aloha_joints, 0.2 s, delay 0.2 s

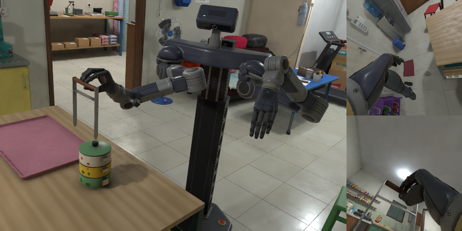R joints -41 96 108 98 53 -67 -143, 643 -288 399, 95 -32 -1, 2 4 100, 9, tips 15 32 124, 22 56 126, 5 56 125, -13 56 121, -28 52 109. L joints 64 90 -51 102 77 -98 31, 479 304 313, 0 0 -100, -100 0 0, 96, tips 15 12 123, 21 -106 124, 4 -106 125, -13 -107 122, -28 -104 102. Torso joints 569. Base. Camera 1546 380 748, -87 -32 -38, -38 92 9
[1.125, 1.579, -0.882, 1.775, 1.339, -1.710, 0.546, 1.00, 0.015, 0.012, 0.123, 0.021, -0.106, 0.124, 0.004, -0.106, 0.125, -0.013, -0.107, 0.122, -0.028, -0.104, 0.102, -0.716, 1.683, 1.894, 1.712, 0.920, -1.162, -2.493, 0.10, 0.015, 0.032, 0.124, 0.022, 0.056, 0.126, 0.005, 0.056, 0.125, -0.013, 0.056, 0.121, -0.028, 0.052, 0.109, 0.569, 0.000, 0.000, 0.000]

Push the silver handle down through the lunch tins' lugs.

[1.123, 1.583, -0.881, 1.780, 1.340, -1.713, 0.553, 1.00, 0.015, 0.012, 0.123, 0.021, -0.106, 0.124, 0.004, -0.106, 0.125, -0.013, -0.107, 0.122, -0.028, -0.104, 0.102, -0.712, 1.683, 1.893, 1.715, 0.917, -1.165, -2.486, 0.00, 0.017, 0.070, 0.105, 0.019, 0.031, 0.113, 0.005, 0.044, 0.119, -0.012, 0.054, 0.120, -0.028, 0.052, 0.109, 0.569, 0.016, 0.074, -0.064]
